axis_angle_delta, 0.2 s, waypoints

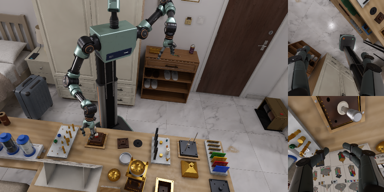R 399 -438 149, 14 -27 -95, 85 52 -2, 34, tips 0 -26 146, 12 25 147, -12 25 147. L 315 326 581, 0 0 -100, 0 -100 0, 126, tips 0 75 145, 12 -74 147, -12 -74 147. Base. Camera 1280 -697 1377, -56 49 -67, 59 80 9

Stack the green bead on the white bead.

right position: -0.5 -5.5 0.9; rotation: 0.10 0.11 0.99 7.1; gripper: 3.4; thumb: 0.0 0.0 0.0; index: 0.0 0.0 0.0; middle: 0.0 0.1 0.0
left position: 0.0 0.0 0.0; rotation: 0.51 -0.84 -0.16 0.1
base: 0.0 0.0 0.0
